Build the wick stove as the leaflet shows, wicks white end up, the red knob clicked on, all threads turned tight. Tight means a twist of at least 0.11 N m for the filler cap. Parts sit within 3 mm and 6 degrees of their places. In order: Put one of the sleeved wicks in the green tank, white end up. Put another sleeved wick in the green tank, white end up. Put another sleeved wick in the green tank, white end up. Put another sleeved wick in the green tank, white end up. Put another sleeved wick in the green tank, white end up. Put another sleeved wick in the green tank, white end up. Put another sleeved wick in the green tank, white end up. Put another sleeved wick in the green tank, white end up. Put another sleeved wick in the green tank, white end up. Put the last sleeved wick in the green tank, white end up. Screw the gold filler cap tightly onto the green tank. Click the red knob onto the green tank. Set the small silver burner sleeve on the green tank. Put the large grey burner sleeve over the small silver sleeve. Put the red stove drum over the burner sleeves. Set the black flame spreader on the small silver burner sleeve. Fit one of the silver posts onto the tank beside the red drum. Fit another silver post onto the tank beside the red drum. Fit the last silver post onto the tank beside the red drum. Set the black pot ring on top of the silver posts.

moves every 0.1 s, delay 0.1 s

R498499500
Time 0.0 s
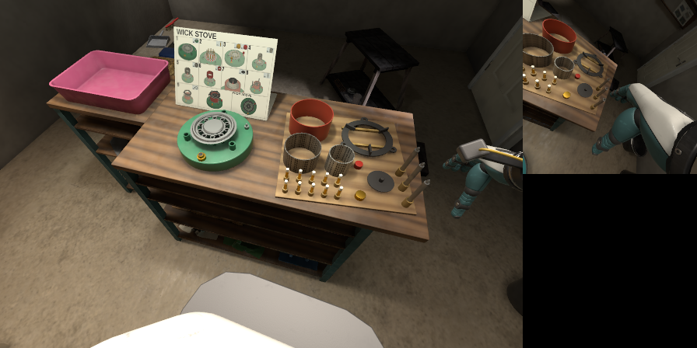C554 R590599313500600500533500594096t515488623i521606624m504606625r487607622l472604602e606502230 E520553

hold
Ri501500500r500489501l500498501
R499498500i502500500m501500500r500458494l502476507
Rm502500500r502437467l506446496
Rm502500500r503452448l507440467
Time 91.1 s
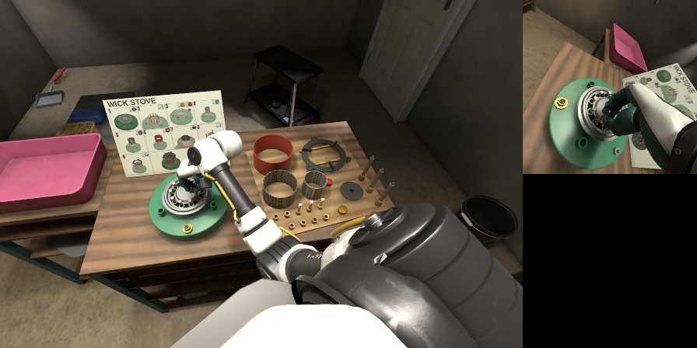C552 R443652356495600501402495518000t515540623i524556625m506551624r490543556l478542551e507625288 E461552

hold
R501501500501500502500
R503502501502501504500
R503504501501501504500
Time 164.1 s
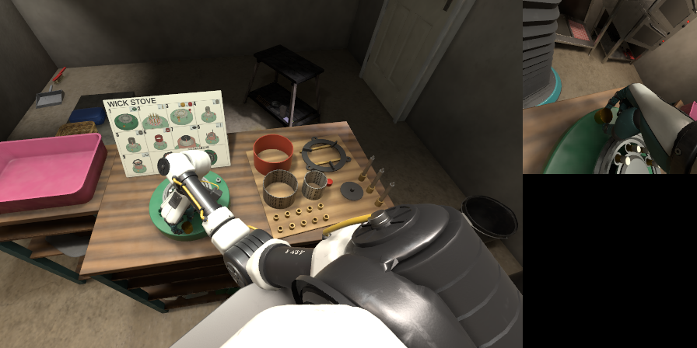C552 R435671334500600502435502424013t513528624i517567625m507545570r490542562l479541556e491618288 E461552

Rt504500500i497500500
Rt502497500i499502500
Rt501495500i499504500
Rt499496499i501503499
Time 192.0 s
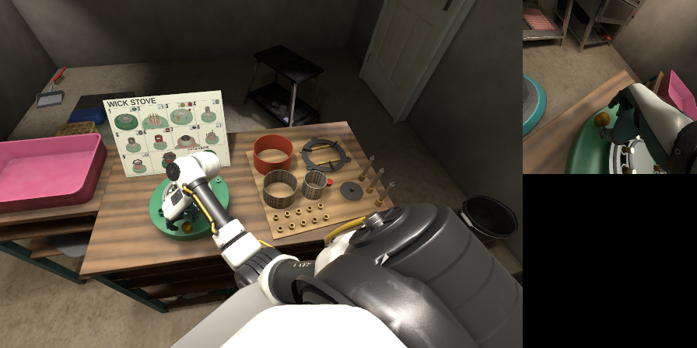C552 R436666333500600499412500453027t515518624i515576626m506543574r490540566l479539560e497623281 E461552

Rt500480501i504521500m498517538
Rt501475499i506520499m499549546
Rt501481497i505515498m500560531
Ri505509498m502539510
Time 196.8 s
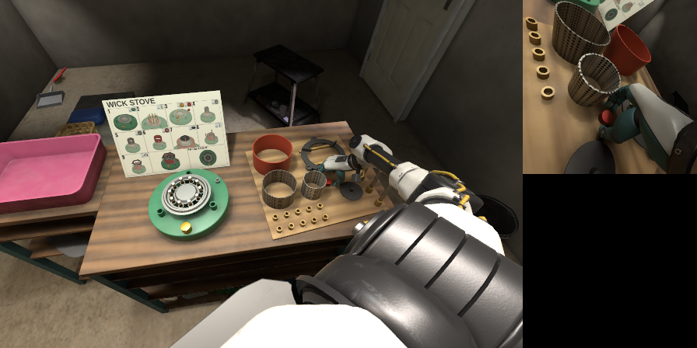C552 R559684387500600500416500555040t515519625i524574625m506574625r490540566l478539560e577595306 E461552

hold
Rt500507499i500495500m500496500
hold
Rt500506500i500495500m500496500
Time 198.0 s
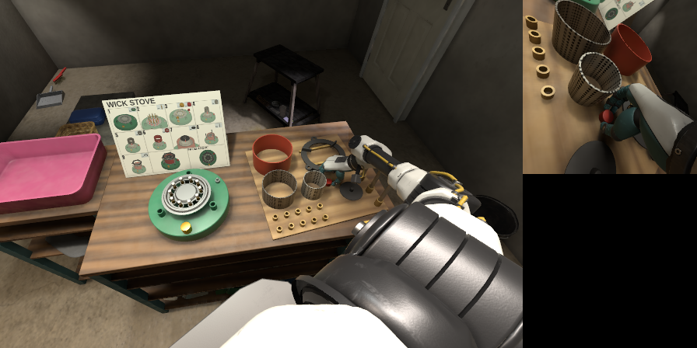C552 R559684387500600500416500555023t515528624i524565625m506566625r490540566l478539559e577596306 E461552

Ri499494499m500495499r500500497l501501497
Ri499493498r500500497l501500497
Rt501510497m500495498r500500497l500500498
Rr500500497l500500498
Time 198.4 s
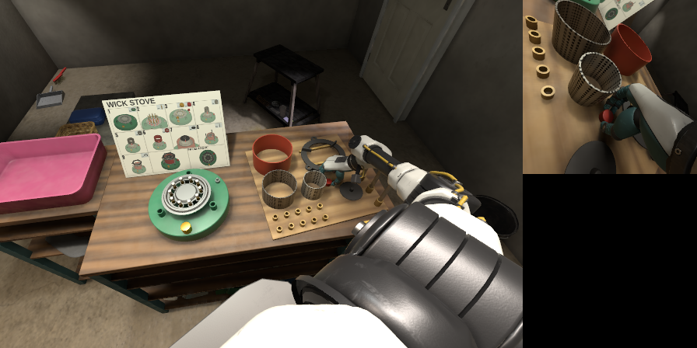C552 R559684387500600500416500555021t515528625i524565625m506565625r490540561l479539555e577596306 E461552

Rt501511497r500500497l500500498
Rl500501498
Rt501512497r500501498l500501498
R498497498
hold
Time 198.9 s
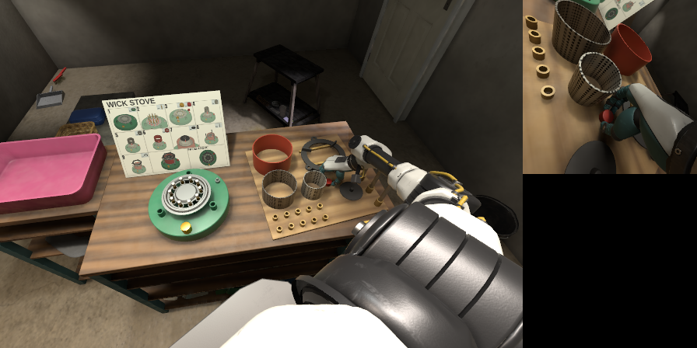C552 R559684387500600500416500555021t515528624i524564625m506565625r490541558l479540552e577596306 E461552

Rr499501499l500501499
hold
hold
R498485501r500501499
R496472504
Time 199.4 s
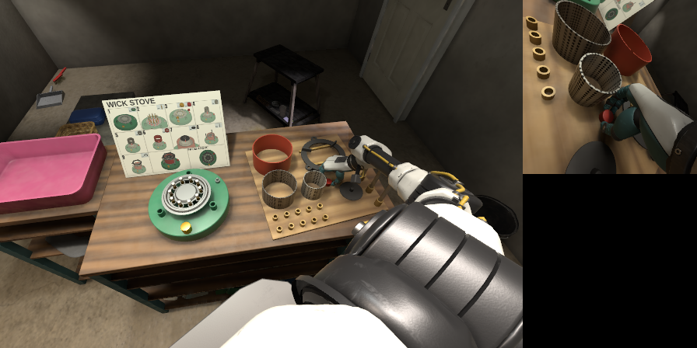C552 R559684387500600500416500555021t515528624i524564625m506565625r490542557l478541551e577596306 E461552

R490457512500501499500
R481452519500502499500
R468452523
R455457522499501499500
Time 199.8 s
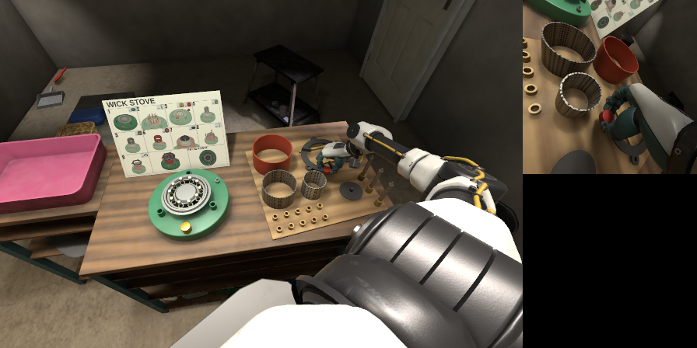C552 R552667393501600500417501556021t515528624i524564625m506565625r490542556l478541551e582586309 E461552

R444468515
R437477509498500500500
R434486502
R432491498
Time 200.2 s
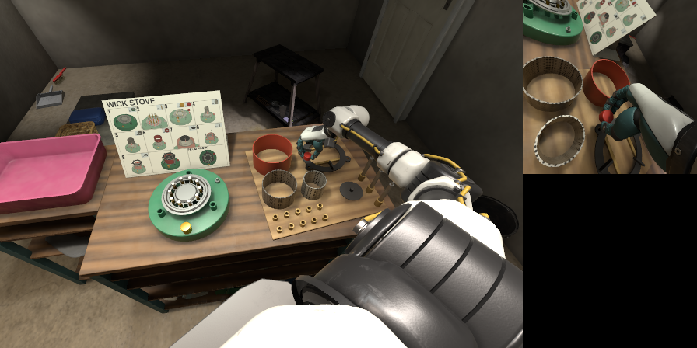C552 R534658398501600498417502556021t515528624i524564625m506565625r490542556l478541551e577592311 E461552

R432495494
R432496492501500500500
R433497489501501500500
R434498488502502501500
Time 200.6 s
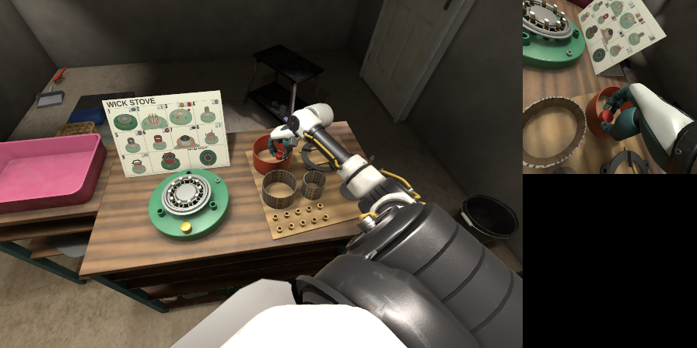C552 R508656396501600498417502556021t515528624i524564625m506565625r490542556l478541551e560605311 E461552

R433499486502503501500
R434500484501504501500
R434501482501504501500
R436503481501504501500
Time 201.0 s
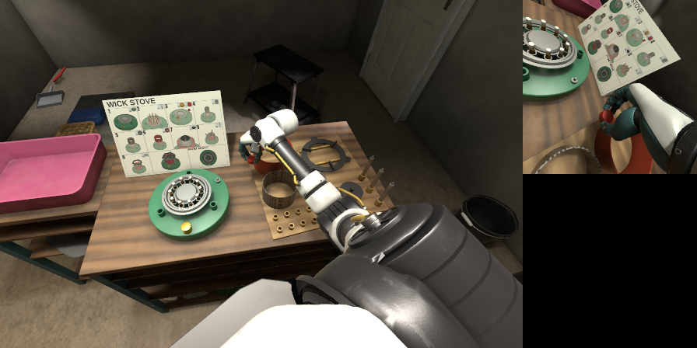C552 R483656391500600499420500560021t515528624i524564625m506565625r490542556l478541551e540616307 E461552

R438507479501504501500
R444511479500504500500
R456515481500503499500
R470515487
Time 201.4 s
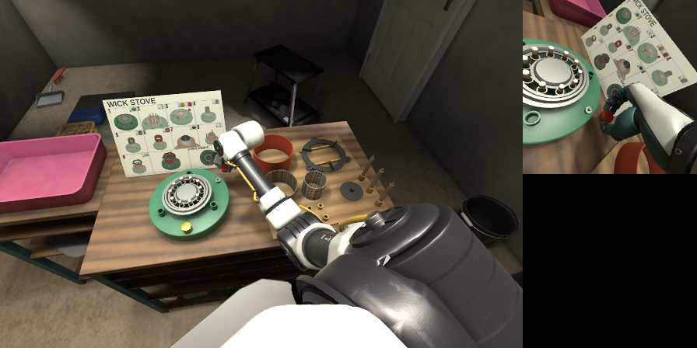C552 R460660384499600499423500564021t515528624i524564625m506565625r490542556l478541551e518621300 E461552

R485510492501501499500
hold
hold
hold
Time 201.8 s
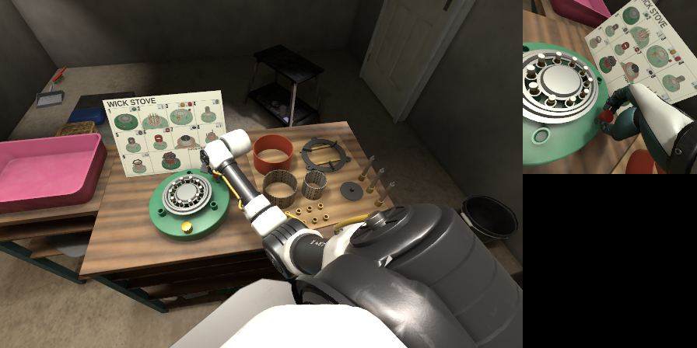C552 R455664381500600500424500565021t515528624i524564625m506565625r490542556l478541551e510622296 E461552

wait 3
R500499499
R501499499
hold
hold
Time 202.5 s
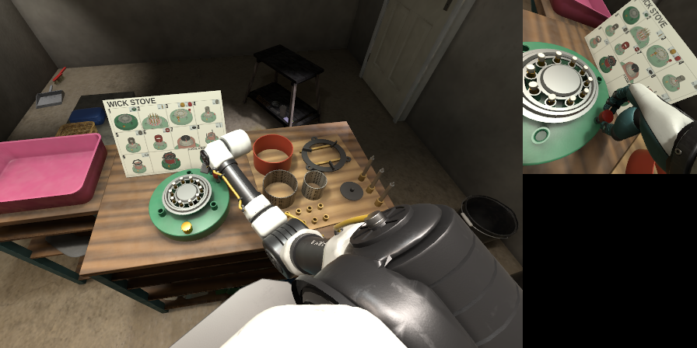C552 R455664381500600500424500565021t515528624i524564625m506565625r490542556l478541551e510622296 E461552

hold
R500499499
R501501499499500501500
R502503499498500501500
R501504499498500501500
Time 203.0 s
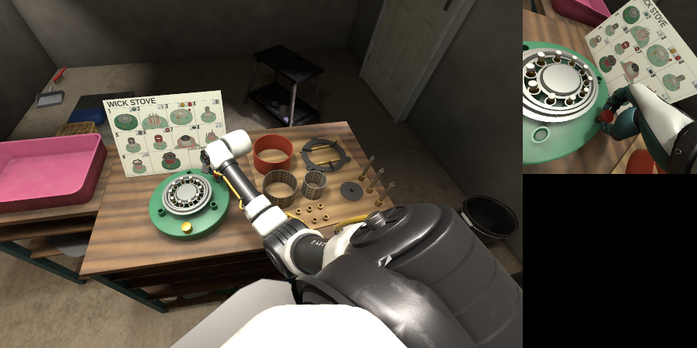C552 R455665381500600500424500565021t515528624i524564625m506565625r490542556l478541551e511622297 E461552

R500504499
R499503499
R500503499
R499503498
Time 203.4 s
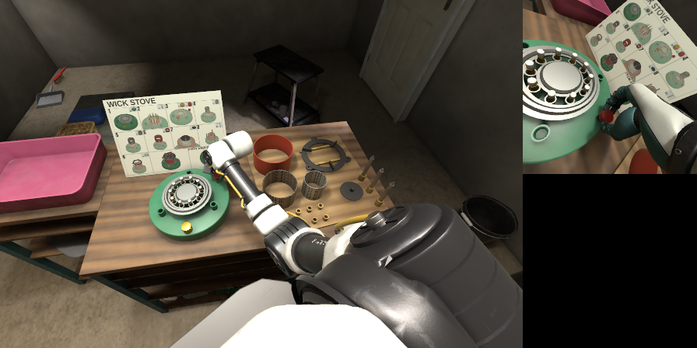C552 R455667381499600498424501565021t515528624i524564625m506565625r490542556l478541551e511622297 E461552

R500504498
R500504498
R500505499
R500505499t502512497i498493498
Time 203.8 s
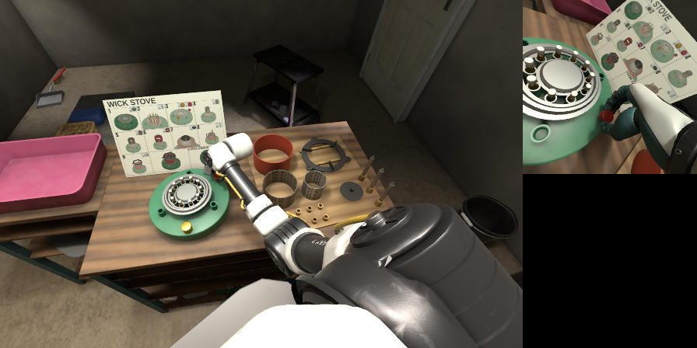C552 R455668381499600498424500565021t515529624i524565625m506565625r490542556l478541551e511622297 E461552

R500504499
R501502499
hold
R500498499
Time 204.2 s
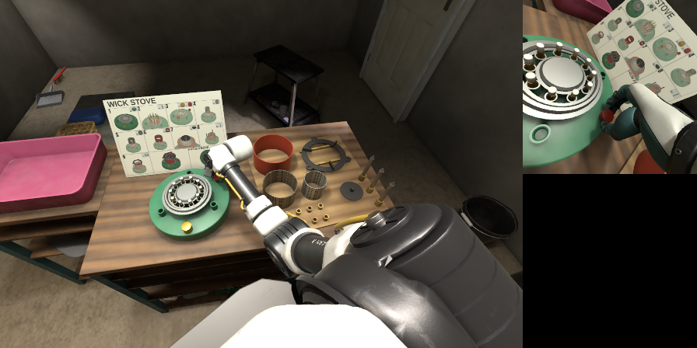C552 R455670382499600498424500565021t516529624i524565625m506564624r490542556l478541551e511622297 E461552

R500498499
hold
hold
Rt500511497m500496499
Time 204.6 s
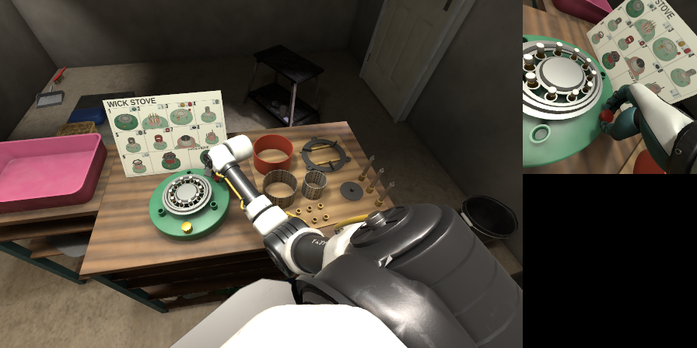C552 R455670382499600498424500565021t516529624i524565625m506564625r490542556l478541551e511622297 E461552

hold
Rt500514496i499491498m500495499
R501499499t501524492i498486496m500490497r500500501l500500501
Rt502532486i497482493m500486494
R501501499i497482493r500501500
R500503499t502532487i497480493m499485494l501500499
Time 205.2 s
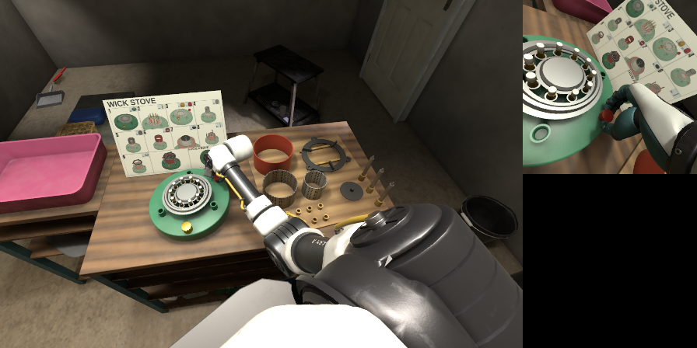C552 R455670382499600498424500565019t516530624i524565625m507564625r490542557l478541552e511622297 E461552

R500504499
R501506498r500500499
R501507498
R501509498
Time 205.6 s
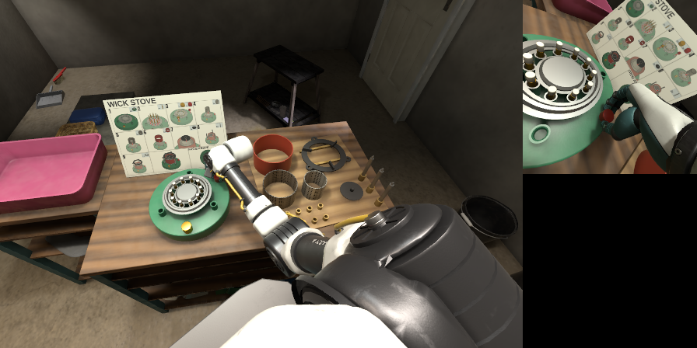C552 R455671382498600498424500565018t515530624i524563625m506563625r490543556l478541551e511622297 E461552

R501511498
R501512498
R502512498t504532486i497484494
hold
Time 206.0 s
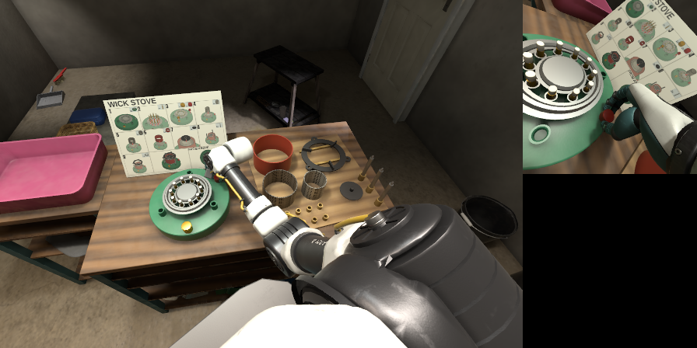C552 R455671383498600499424499565018t515530624i524563625m506563624r490543556l478541551e511622298 E461552

hold
R501509499
R501506499
R501503499
R501501498
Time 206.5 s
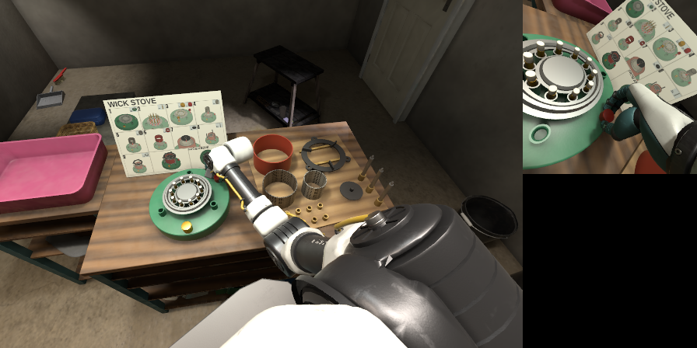C552 R455671382498600499424499565018t516530624i524563625m506563625r490543556l478541551e511622298 E461552

R501498498
R501496499
R501495499i497483494m499485493
hold
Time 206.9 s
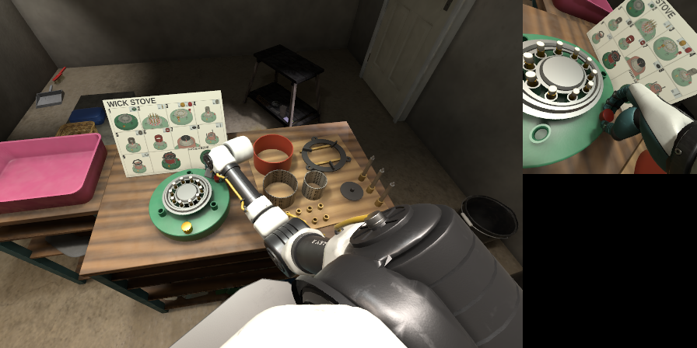C552 R455671381498600498424500565018t516531624i525564625m506564625r490543556l478541551e511622297 E461552

hold
R500498498
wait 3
R500498499500500500500
hold
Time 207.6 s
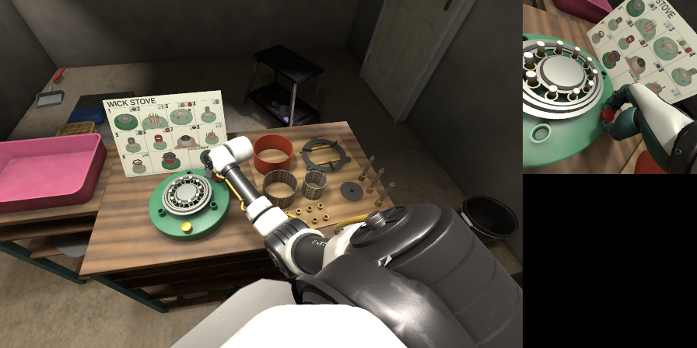C552 R455671381498600498424500565018t516531624i525564625m505563625r490543556l478541551e511622297 E461552

hold
hold
R500498499500500500500
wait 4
Rt501518494i498490497m500492497
Rt500502500i500499500m500499500
Rt500498500i500502500m500502500
Rt500497500i500504500m500504500
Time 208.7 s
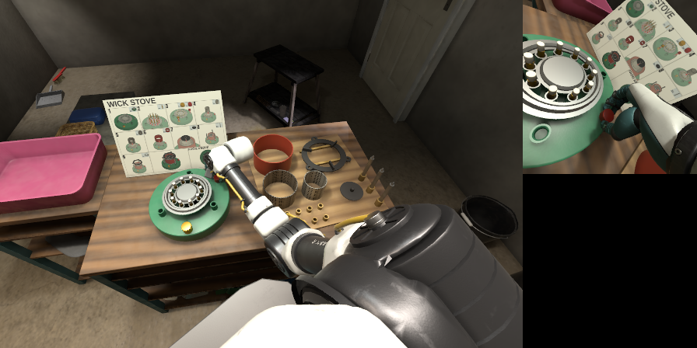C552 R455671381498600498424500565019t515530624i525564625m505563625r490543556l478541551e511622297 E461552

Rt500494500i499507500m500507500r500499502l500499501
Rt500494500i499507500m501507500r500498504l500499503
Ri499503500m501504500r500499503l500498506
Rt500499500i499500500m501501500r500499506
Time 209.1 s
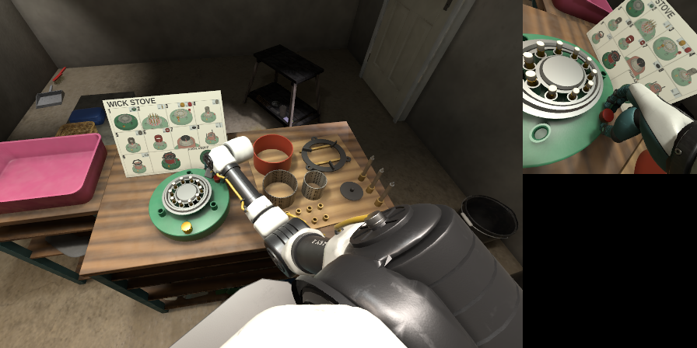C552 R455671381498600498424500565032t515524624i525572625m505570625r490542558l478540552e511622297 E461552

R499494498
R500484498r500499505l500500503
R505478500500500499500t500489500i500511500m500511500r500500502l501500502
R516477503500499499500t500477500i500523500m500523500r500500502l501500502
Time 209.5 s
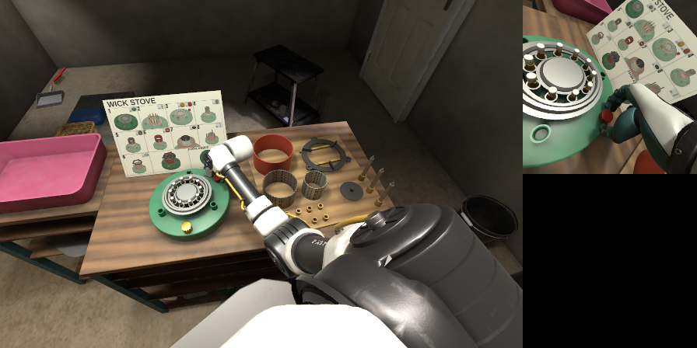C552 R455669381498600498424500565034t515523624i524572625m506572625r490540564l478539557e511622297 E461552

R529480506t500472500i500529500m500529500
R541481508500498500500t500479499
R544482508500498500500
R538485506
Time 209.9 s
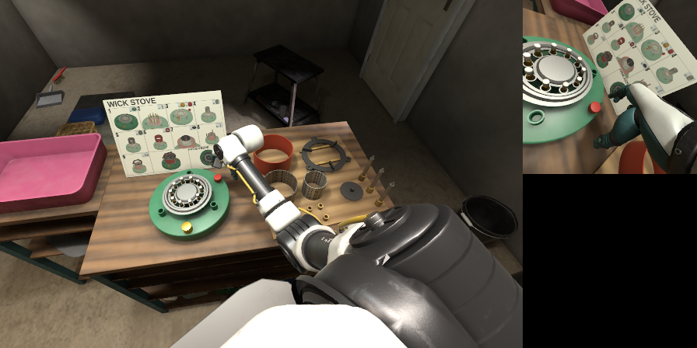C552 R465662384499600498423500564093t515494624i524603625m506601625r490540566l479539559e520622300 E461552

R526489504
R512494501
R503497499500499500500
hold
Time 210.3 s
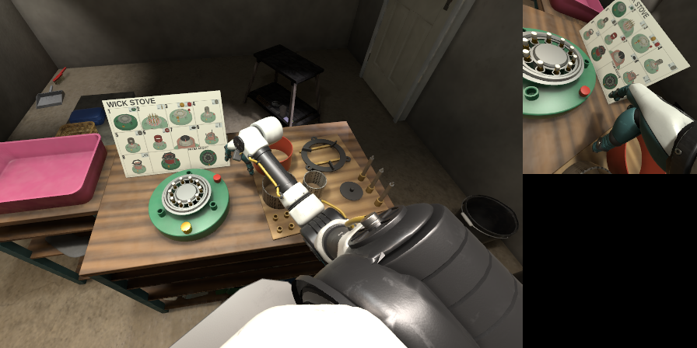C552 R475658386499600498422500563096t515491624i524602626m506603625r490540566l479539559e531620302 E461552

hold
R500498500
B499507494
B497521483
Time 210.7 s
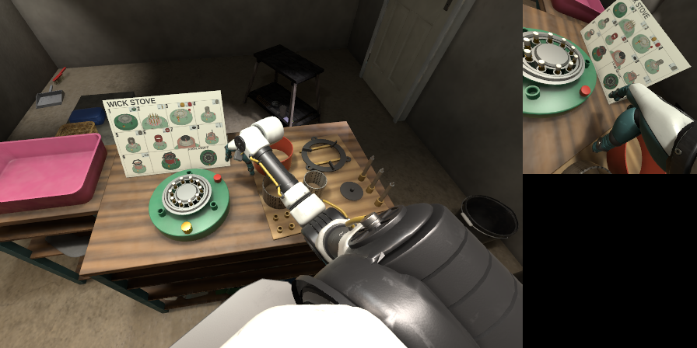C552 R476658386499600498422500562096t515491624i524602626m506603625r490540566l479539559e531620302 E461552

B495535471
B494542465
B494543465
B495536471
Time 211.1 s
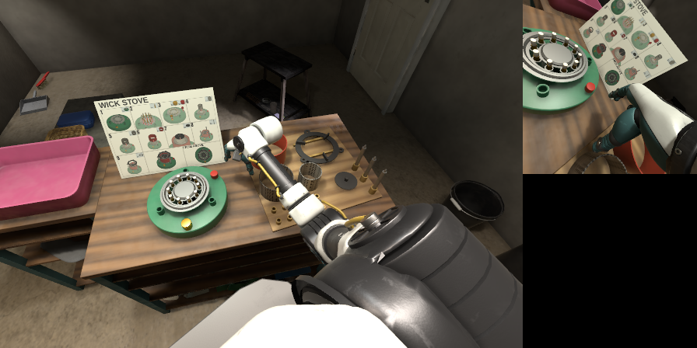C552 R475657385499600498422500562096t515491624i524602626m506603625r490540566l479539559e529621299 E461552

B497522482
hold
hold
hold
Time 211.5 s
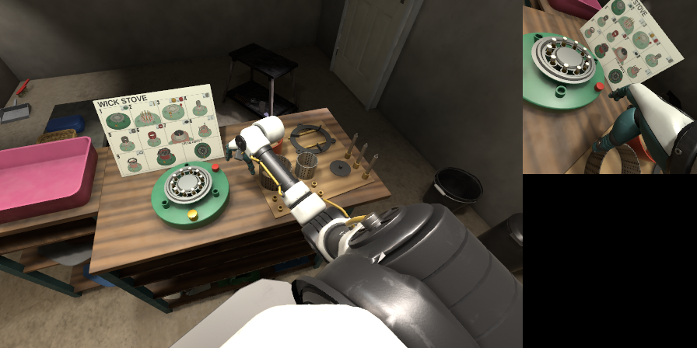C552 R477657387499600499422500562096t515491624i524602626m506603625r490540566l479539559e534620305 E461552

hold
hold
hold
hold
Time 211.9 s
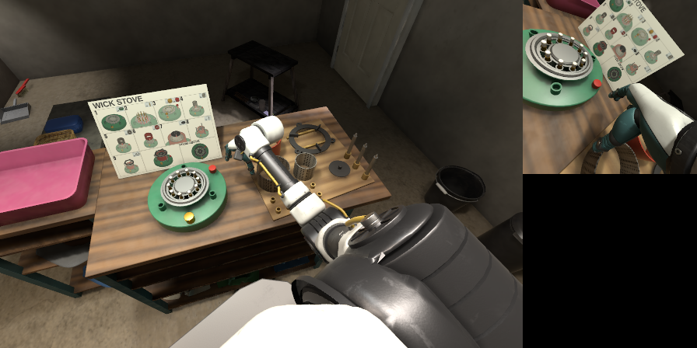C552 R475658385499600498422500562096t515491624i524602626m506603625r490540566l479539559e531620302 E461552

hold
hold
R513498503500498500500
R526497506500497500500
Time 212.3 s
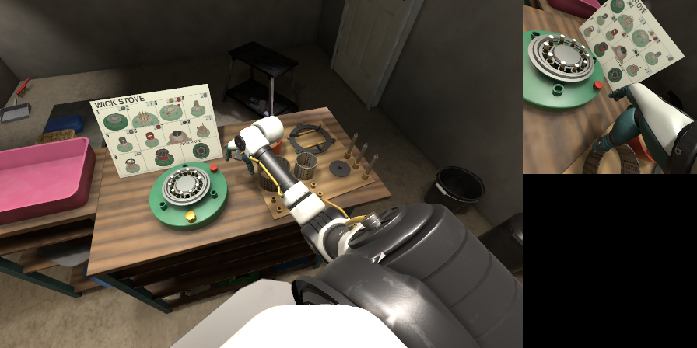C552 R476658386499600498422500562096t515491624i524602626m506603625r490540566l479539559e532620303 E461552

R544501512501495499500
R555505516501495499500
R564508519501495500500
R567507519
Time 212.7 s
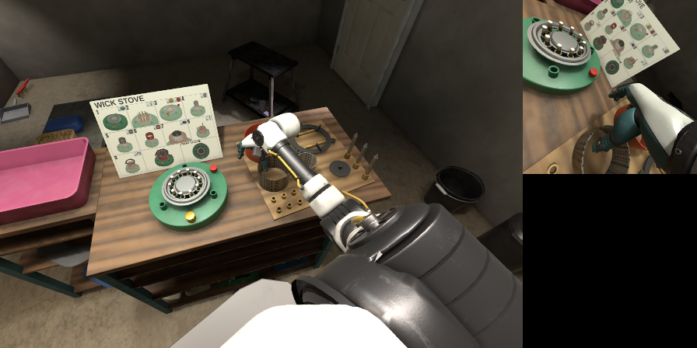C552 R493659391500600499418501557096t515491624i524602626m506603625r490540566l479539559e549613308 E461552

R567505518500498500500
R566503516
R566501513
R563499510501500500500
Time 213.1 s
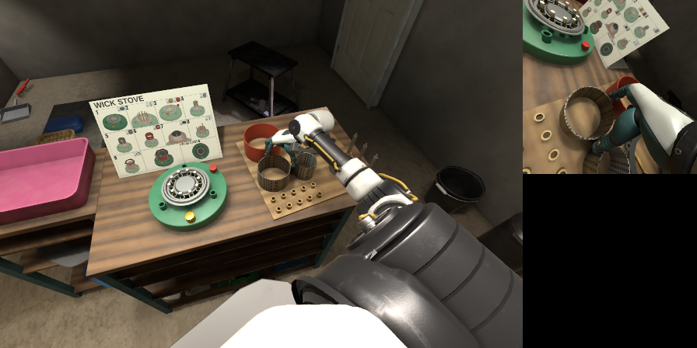C552 R518662398500600499416501555096t515491624i524602626m506603625r490540566l479539559e564602311 E461552

R552500507
R537502504
R518502501
R507500500
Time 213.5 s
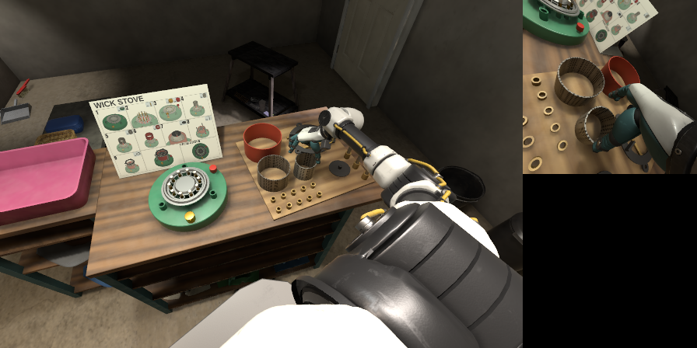C552 R536663401500600500416500555096t515491624i524602626m506603625r490540566l479539559e570596313 E461552

hold
R499498499
hold
hold
